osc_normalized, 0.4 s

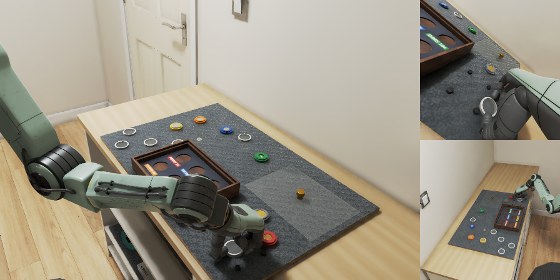R 413 -510 16, 0 0 -100, 100 -9 0, 22, tips 22 27 129, 23 84 130, 8 52 89, -14 48 79. Base. Camera -34 -903 674, 58 62 -52, 74 -67 1

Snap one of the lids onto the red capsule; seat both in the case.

[0.000, 0.000, 0.000, 0.000, 0.000, 0.000, 0.88, 0.006, 0.016, 0.000, 0.006, -0.022, -0.003, 0.000, 0.001, -0.033, 0.000, 0.000, -0.027, 0.000, 0.000, 0.000]
